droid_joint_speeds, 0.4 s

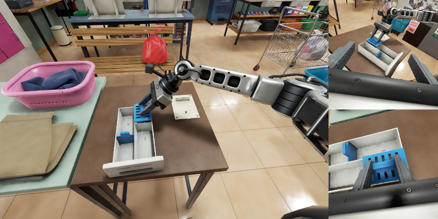R joints 68 37 -76 87 -76 53 -47, 502 -30 888, 7 72 -69, 100 -10 0, 43. L joints -3 38 43 131 -65 87 -32, 323 254 1082, 43 -87 -24, -89 -45 0, 110. Torso joints 380. Base. Head -14 45. Camera 119 -19 1256, 69 -17 -71, -24 -97 0

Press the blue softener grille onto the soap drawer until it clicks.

[-0.04, -0.02, -0.01, -0.04, -0.01, -0.03, -0.04, 0.70, 0.00, 0.00, 0.00, 0.00, 0.00, 0.00, 0.00, 0.00, 0.000, 0.000, 0.000, 0.000, 0.00, 0.00]
